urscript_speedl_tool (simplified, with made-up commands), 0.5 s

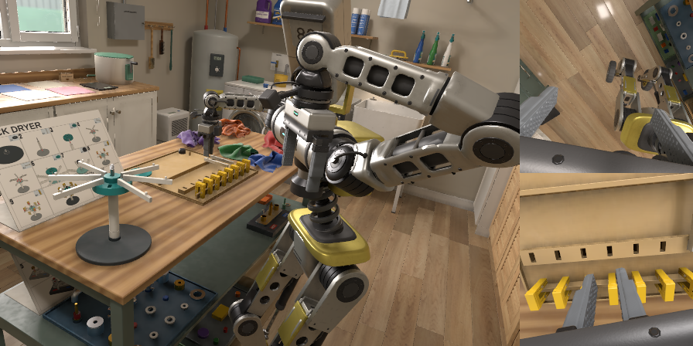R -148 500 1410, 0 100 0, 34 0 94, 24. L 100 243 636, 0 100 0, -29 0 96, 110. Base. Camera 631, 4 37 93, 99 -11 0

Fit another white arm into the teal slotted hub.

right: speedl(in_tool([-0.019, 0.228, 0.058, 0.01, 0.00, 0.21]), a=5)
right: rq_move(200)
left: speedl(in_tool([0.000, 0.000, 0.000, 0.00, 0.00, 0.00]), a=5)
left: rq_move(0)
set_base([0.000, 0.000, 0.000])
